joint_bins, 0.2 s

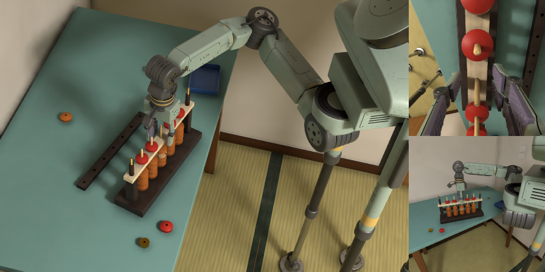R joints 76 101 -80 111 -76 96 -13, 653 -149 899, 0 0 -100, 76 -65 0, 46. Torso joints 610. Base. Camera 886 1045 2300, -19 -63 -75, -98 21 7

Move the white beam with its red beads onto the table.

128 128 128 127 129 129 127 31 128 128 128 128
